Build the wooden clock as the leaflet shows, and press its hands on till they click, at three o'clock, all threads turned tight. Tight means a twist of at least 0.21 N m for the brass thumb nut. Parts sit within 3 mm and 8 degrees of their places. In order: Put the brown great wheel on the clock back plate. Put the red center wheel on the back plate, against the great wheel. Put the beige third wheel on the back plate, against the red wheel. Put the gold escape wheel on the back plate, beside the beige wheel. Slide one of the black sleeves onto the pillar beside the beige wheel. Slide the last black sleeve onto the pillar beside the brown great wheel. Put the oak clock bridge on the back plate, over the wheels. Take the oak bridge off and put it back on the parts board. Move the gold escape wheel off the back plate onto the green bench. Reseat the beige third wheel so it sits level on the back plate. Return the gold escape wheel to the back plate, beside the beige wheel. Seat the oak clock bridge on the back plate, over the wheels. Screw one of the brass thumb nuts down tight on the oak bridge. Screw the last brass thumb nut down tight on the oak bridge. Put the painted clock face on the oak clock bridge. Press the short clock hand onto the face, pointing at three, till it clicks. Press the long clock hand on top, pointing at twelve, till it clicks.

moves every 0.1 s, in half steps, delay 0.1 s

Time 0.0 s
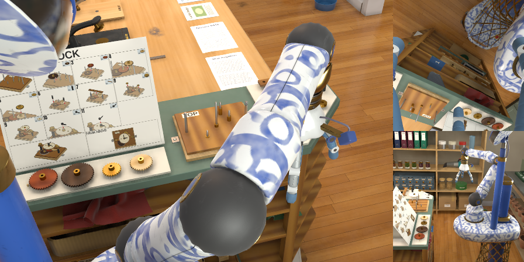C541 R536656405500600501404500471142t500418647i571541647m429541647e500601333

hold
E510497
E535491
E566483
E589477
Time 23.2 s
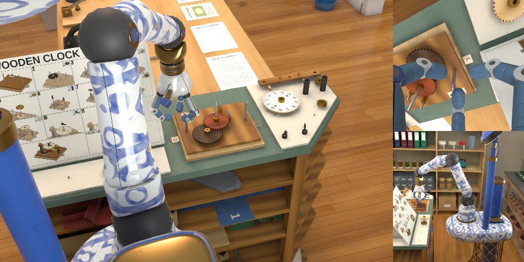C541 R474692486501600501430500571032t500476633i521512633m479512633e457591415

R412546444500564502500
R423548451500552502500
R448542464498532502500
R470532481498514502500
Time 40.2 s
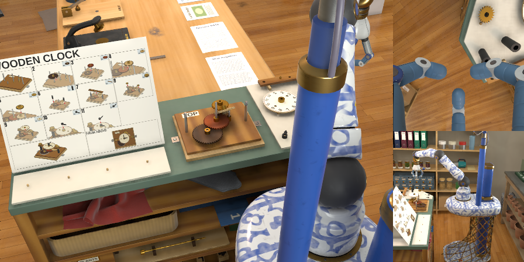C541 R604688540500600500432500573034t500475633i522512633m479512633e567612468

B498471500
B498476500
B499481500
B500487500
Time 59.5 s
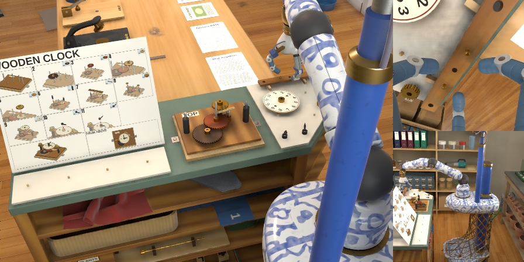C541 R563713562500600500476500597055t500464637i531518637m469518637e557631483

R500526504
R500518502
hold
hold
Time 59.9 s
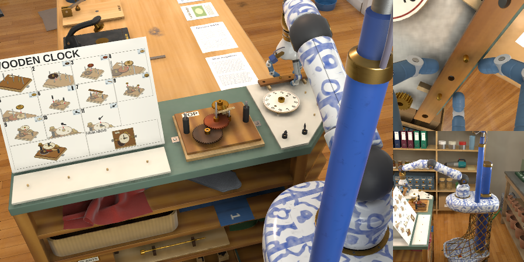C541 R563717563500600500476500597055t500464637i531518637m469518637e557633484

hold
Rt500505496i496498496m504497496
hold
Ri496498497
Ri496498499m503498499
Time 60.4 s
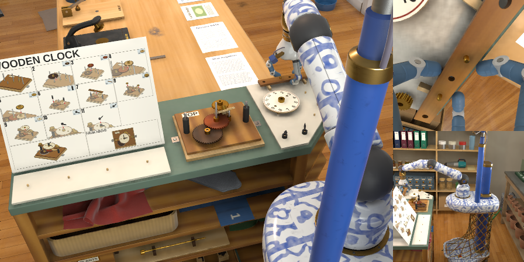C541 R563717563500600500476500597047t500469633i527516633m473515633e557633484

Rm504498499
Rt500501500i495497500m505497500
Rt500502500i495497500m505498500
Rt500503500i495497500m505498500
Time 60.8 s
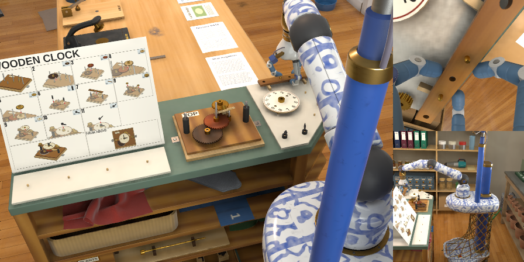C541 R563717563500600500476500597039t500470633i523513633m478513633e557633484

Ri495497500m505497500
Rt500497500i495497500m505497500
Rt500502499i499499499m501499499
Rt500506498i497497497m503498497
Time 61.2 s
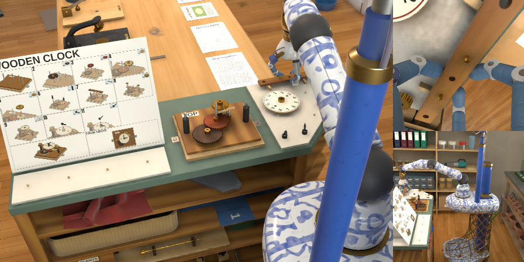C541 R563717563500600500476500597033t500469633i518511633m482511633e557633484

Rt500510496i495496495m505496495
Rt500509496i492495494m508495494
R500494500m506494496
R500482500t500509497i494494497m506494497
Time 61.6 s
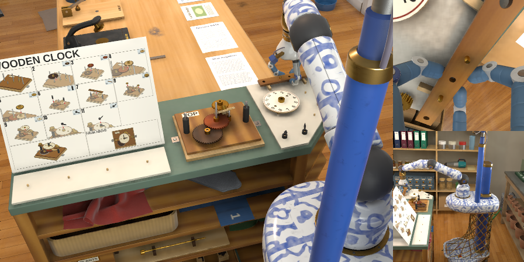C541 R563717563500600500476500597027t500472632i514511630m486511630e557633484

R496464496
R489444489
R473440473
R451448454
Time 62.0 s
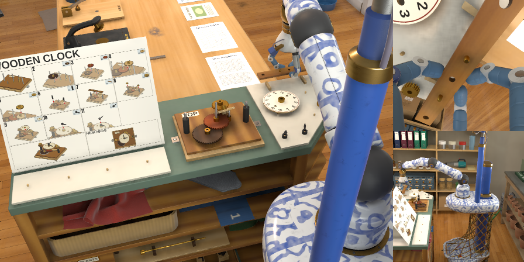C541 R560706560500600500476500597025t500472634i513511630m487511630e555626480

R430450438
R418450425e453436431
R412452418e454442427
R410456418
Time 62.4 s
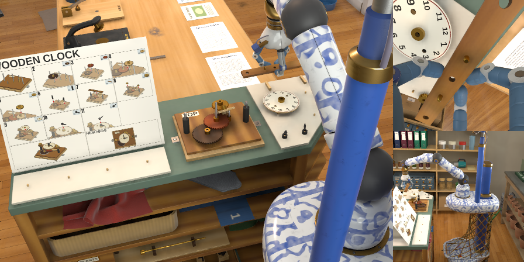C541 R546697547500600501476499597025t500472634i513511630m487511630e549616469

R410466418
R409476416
R405486413
R405494413
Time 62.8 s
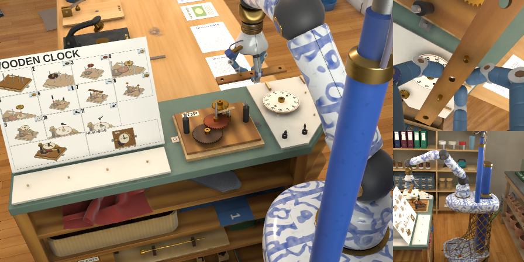C541 R523690526500600501477499597025t500472634i513511630m487511630e541603449

R409500416
R412502420
R429506436
R452510457
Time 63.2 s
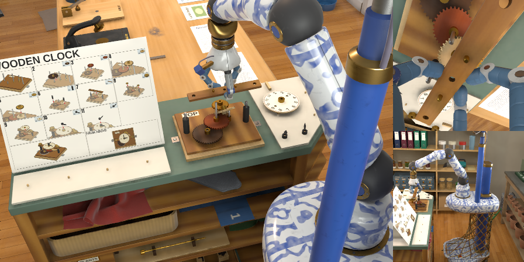C541 R504691509500600500477500597025t500472634i513511630m487511630e537600439

R474510477
R491504491
R498500498
hold
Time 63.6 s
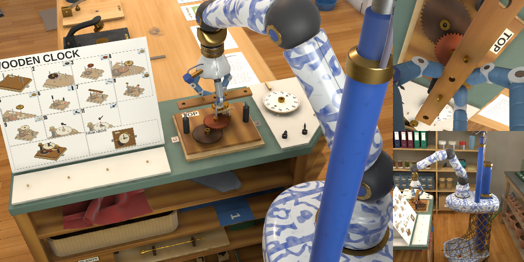C541 R501692505500600500477500597025t500472634i513511630m487511630e536600438

hold
R504506500488502497500
R506512501477502493500
R504518502482502496500
R502518500
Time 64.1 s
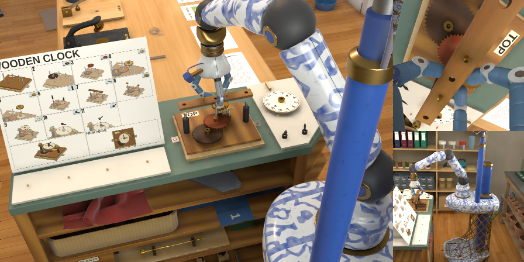C541 R502693505502600491477509597025t500472634i513510630m487510630e534603442

R502518498500500500500e488508501
R500524500
R498526500
R502524500
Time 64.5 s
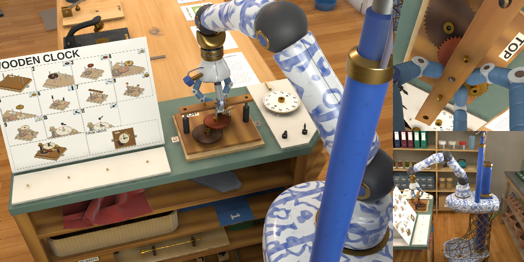C541 R502699505503599489478512597025t500472634i513510630m488511630e532606444

R502522500
R500518500
R500510500
hold
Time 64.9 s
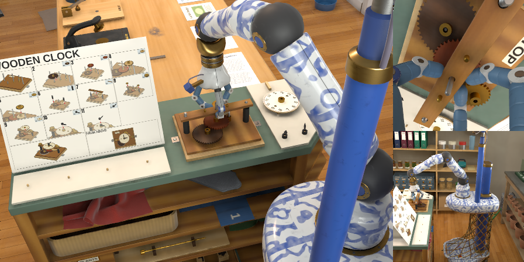C541 R502703505503599489478512597025t500472634i513510630m488510630e531607445

hold
R500502498t500508496i499496498m501496499
R500500496t500502500i506500503m493501504
R501498494t500496502i515506506m485506507
R501496494t500493503i517507507m482507507
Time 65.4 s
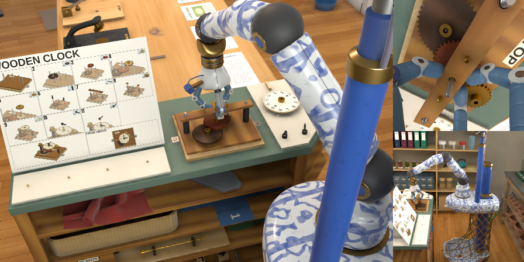C541 R502703505503599489478512597028t500472634i514512631m486512631e531606444

R502484496t500493502i517506505m481507506
R506468499t500496501m481506505
R506450501i504501500m483505504
R504440502500498500500i499500500m495501501
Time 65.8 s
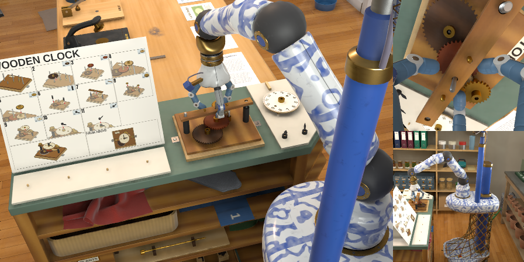C541 R502698504503599489478511597058t500465636i532518637m467519637e533604442

R518456504500492500500m503499500
R539478510500486500500
R570492520502474500500t500499501m505498499
R594498524502462500500
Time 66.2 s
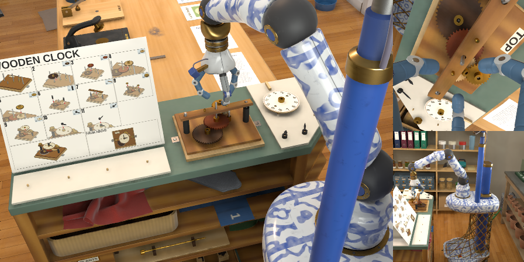C541 R506690505503599489472511595057t500465636i531518637m467519638e537602442

R610502528504450502500
R615506531504444502500
R617512531504438502500
R617518531504436502500
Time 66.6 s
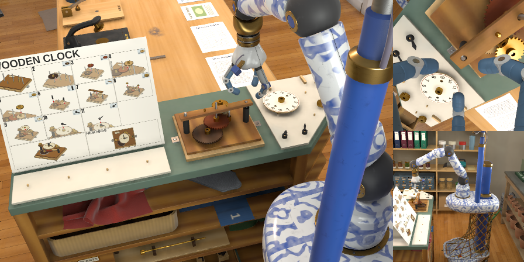C541 R533691513504600494436507576056t500464637i531518637m469518637e550597443

R615526531502436502500e536496518
R613534530502436504500e533502526
R611538530502438504500
R612538528502442504500
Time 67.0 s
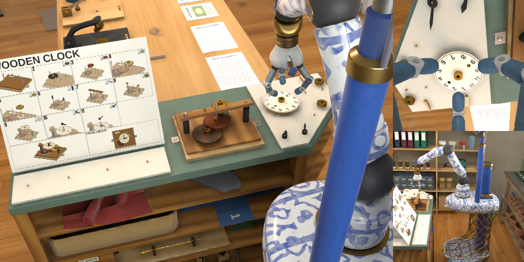C541 R555696519503600498410504543056t500464637i531518637m469518637e556596447

R604538527502452504500
R592538524502462502500
R565534517502476500500
R537526510502490500500
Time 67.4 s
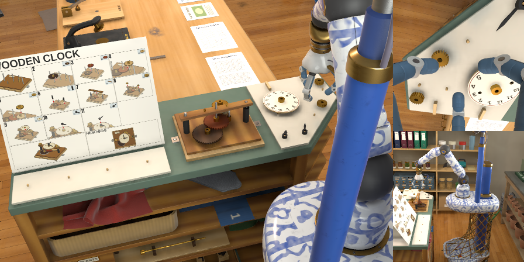C541 R580706525500600500400500506056t500464637i531518637m469518637e567601458

R516514504500496500500
hold
R500500500
hold
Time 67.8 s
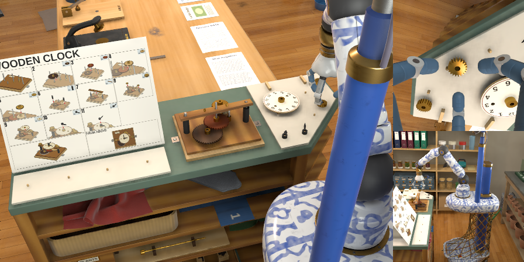C541 R583709526500600500400500502056t500464637i531518637m469518637e568602459

R498500500
R484494496500502500500
R467486492500506500500
R441476484500518500500
R418468477500532500500
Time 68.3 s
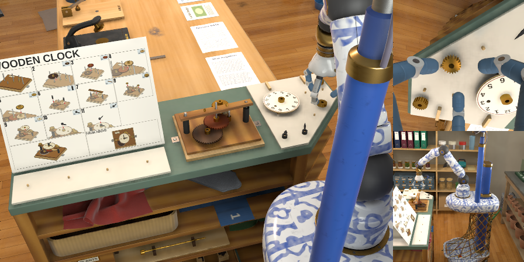C541 R579708525500600500400500505056t500464637i531518637m469518637e567601458

R399462471500546500500
R389458470500558500500
R385458469500564500500e455488455
R383462469500568500500
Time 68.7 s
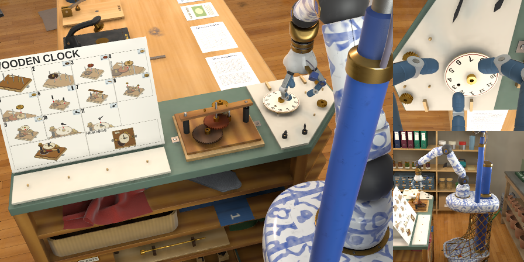C541 R558699519500600500407500537056t500464637i531518637m469518637e559596448

R381466469500570500500
R383470469500570500500
R387476470500564502500
R389484470500558502500
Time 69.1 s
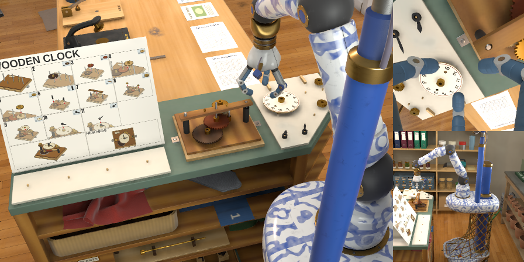C541 R529691512501600500443500582056t500464637i531518637m469518637e548596439

R393496470500550500500
R398504473502542500500
R424512480500526502500
R455516487500512502500
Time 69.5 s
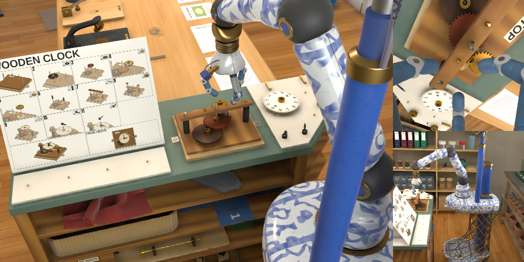C541 R508690506501600500472500596056t500464637i531518637m469518637e541598437

R480512496
hold
hold
hold
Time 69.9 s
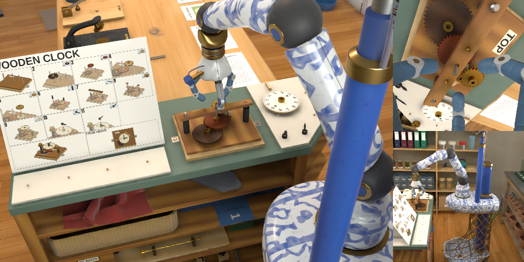C541 R502693504500600500477500597056t500464637i531518637m469518637e537599437

hold
R492512501492500495500t500502498i499499498m501499498e476518514
R484524502483500490500t500502500i497498499m503498499e458536532
R481532504481500490500t500501499i499499498m501500498e460542538
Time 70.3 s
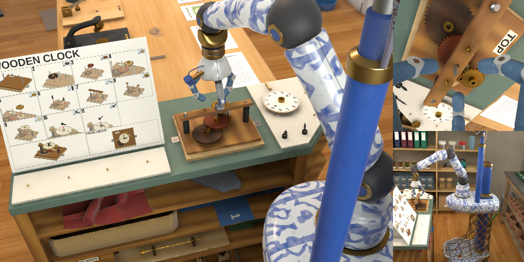C541 R501694504503600496477505597054t500465636i530517636m470517636e533603440

R488534503483502492500t500501500i498499499m502499499
R496528502490502495500t500504499i494497498m506497498
R498522502t500500499i501501500m499500500
R500512500
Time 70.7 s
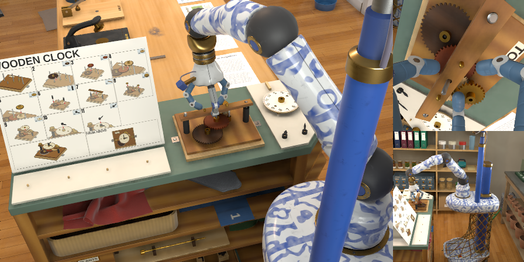C541 R498701504508599486478516596049t500467636i528516635m472516635e528609445

hold
hold
hold
Rt500505498i496497498m504498498
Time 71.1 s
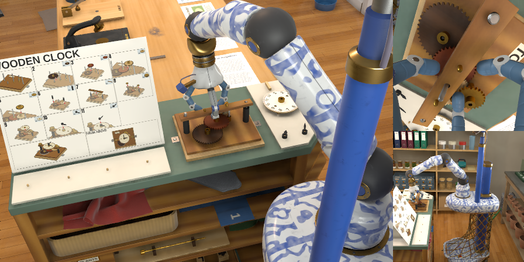C541 R498702504508599486478516596052t500466635i529517635m471517635e528609446

hold
Rm504498498
Rt500502499i498499499m503499499
Rt500497501i495497499m505497499
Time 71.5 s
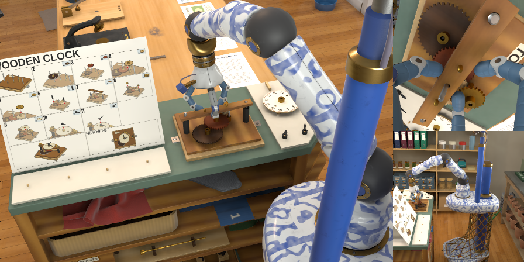C541 R498702504508599486478516596044t500470633i526515633m474515633e528609446

Ri495497499
Ri495497500m505497500
Ri495498500m504498500
Ri496498500m504498500
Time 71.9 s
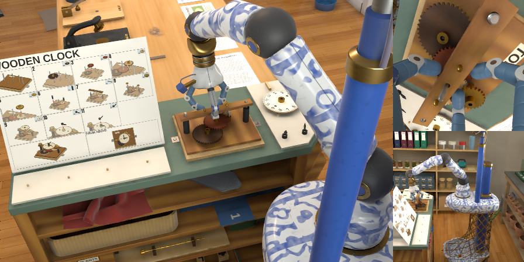C541 R498702504508599486478515596038t500467634i521512633m479512633e528609446

Ri495497500m504498500
Ri496497500m504497500
Ri496497500m504497500
Ri495497500m504497500
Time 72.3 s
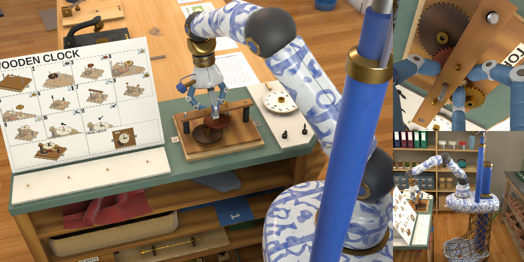C541 R498702504508599486478515596032t500467635i516510633m483510633e528609446

Ri495497499m500499500
Ri495496499
Ri495496499m499500499
Ri495496499
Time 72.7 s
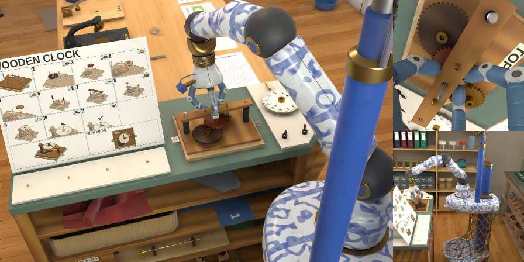C541 R498702505508599486478515596029t500467635i512509634m484510633e528609446

Ri495495499
Ri495495499
Ri495494498
Ri494494498
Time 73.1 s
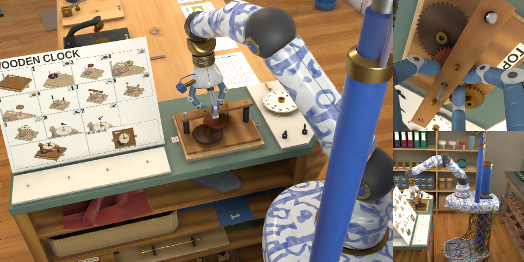C541 R498702505508599486478515596027t500467635i509508635m484510633e528609446

Rt500502499i497495497m501499499
Rt500505498i494494494m505497497
Rt500507497i492492491m508495495
R502494498t500508497i491491491m508495495
R502486498t500507496
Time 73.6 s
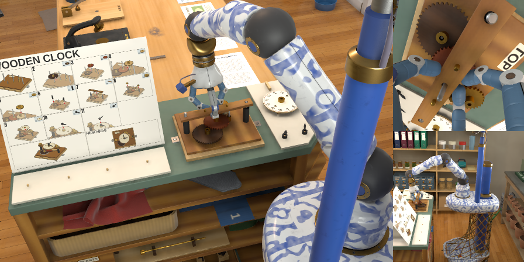C541 R498702505508599486478516596021t500468634i505508632m488508630e528609446

R500478498
R500476498
R500476498i495492495
R500476498
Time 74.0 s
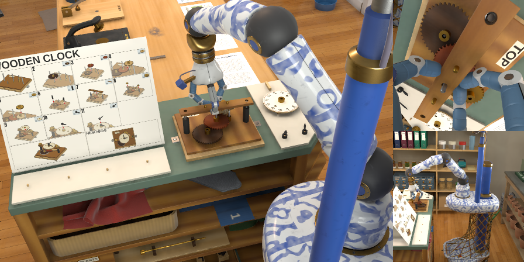C541 R498698505508599486478515596019t500468633i504507631m490508629e529608445

R502472498
R502466498
R513468509
R529478527502500500500
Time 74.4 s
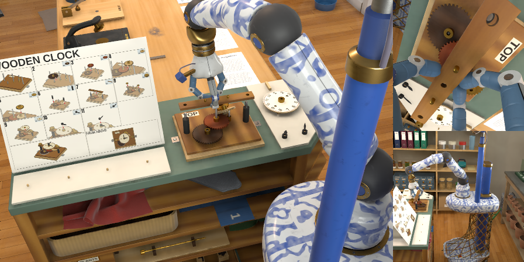C541 R499692504508599486478515596019t500468633i503507631m490507629e531607445

R551488548502500502500
R573494566504500502500
R586498580506500503500
R591500584506500503500
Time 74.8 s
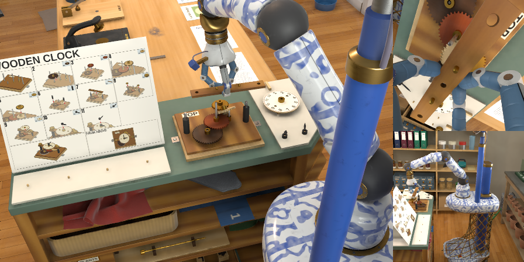C541 R512690517506599488478513597019t500468633i503507631m490507629e536607451

R591504584508498503500
R591512584508498503500e525522549
R589520584508500505500e526530553
R588532582508500505500
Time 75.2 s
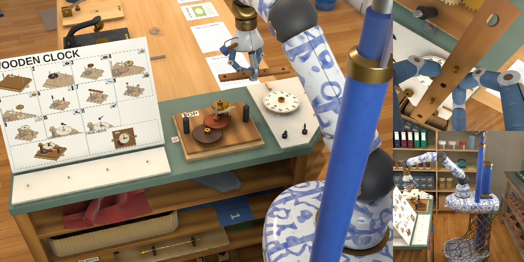C541 R532691536504600493477508597019t500468633i503507631m490507629e542612463

R588542580508500503500
R584548578508500503500
R577554573508500503500
R569558566
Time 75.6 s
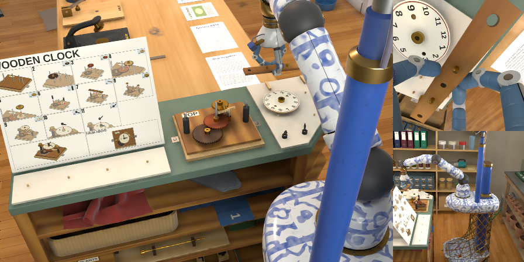C541 R550701553501600497477503597019t500468633i503507631m490507629e551623476

R551554548504500500500
R527548527
R511532511
R502514504
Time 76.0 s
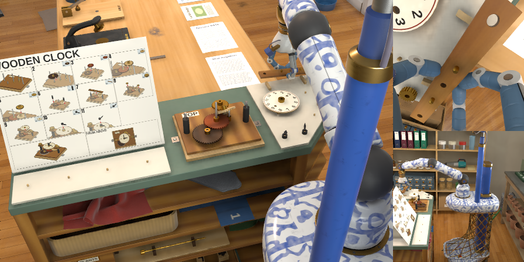C541 R560711562500600499477501597019t500468633i503507631m490507629e556631483

R500502500502500500500t500508497i497492496
hold
R498498500
R498502500496498496500
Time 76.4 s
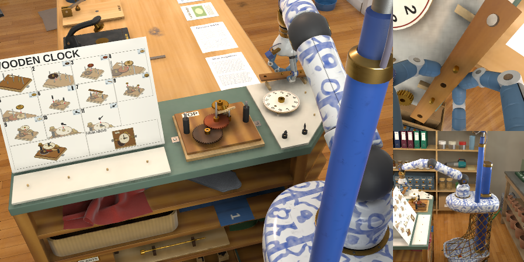C541 R560713562500600500477500597019t500468633i503507631m490507629e556632483

R500510500489496491500
R500514502485496486500
R500516504485496486500
R498514502489496491500
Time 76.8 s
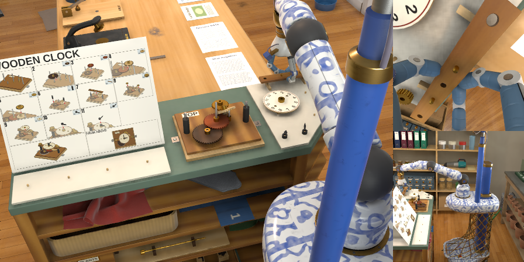C541 R560715562508599492474510596019t500468633i503507631m490507629e555642488

R500512500
R500506498
hold
hold
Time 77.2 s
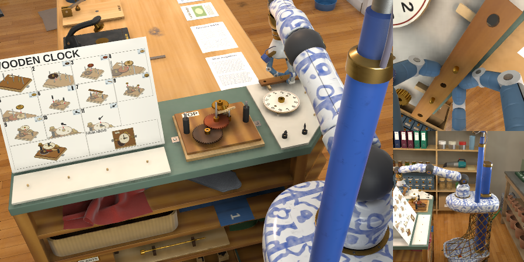C541 R560717562511599488474514595019t500468633i503507631m490507629e556645489

hold
Rt500504498i498496498m502499499
Rt500501500i499500500m501500500
Rt500499501i501500500m499500500
Rt500498503i502501500m498501500
Ri502501500m498501500
Rt500498504i503501500m497501500
Rt500493509i513505500m488507501
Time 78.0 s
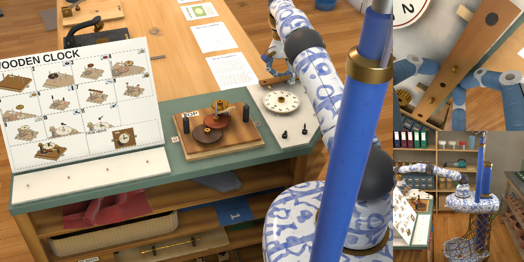C541 R560718562510599488473514595024t500465636i505508631m488508630e556645489

Rt500491509i520507501m484509505
Rt500494507i522509505m486508506
Rt500496502m491504504
Rt500497500i509503503m496502502
